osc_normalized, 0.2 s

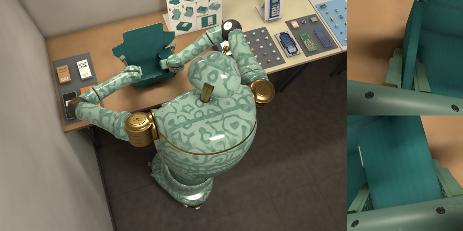R 522 -18 831, 58 0 -82, -2 -100 -1, 71. L 524 201 826, 57 0 -82, 0 -100 0, 10. Base. Camera -214 252 2046, 32 -15 -93, -32 -95 4

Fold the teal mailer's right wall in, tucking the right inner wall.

[0.000, 0.007, -0.035, 0.001, 0.004, 0.001, -0.23, -0.002, -0.001, 0.001, 0.005, 0.006, -0.003, 0.85, 0.000, 0.000, 0.000]
